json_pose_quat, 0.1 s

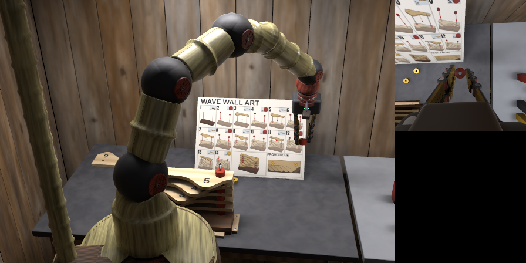R 568 -508 204, 23 -4 -97, -17 -99 0, 27. Camera -888 -145 1015, 88 1 -47, -2 -100 -4
{"arm": {"position": [0.568, -0.508, 0.204], "rotation": [0.009, 0.990, -0.086, 0.116], "gripper": 0.027}}

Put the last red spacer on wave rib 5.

{"arm": {"position": [0.548, -0.465, 0.223], "rotation": [0.010, 0.985, -0.155, 0.070], "gripper": 0.016}}
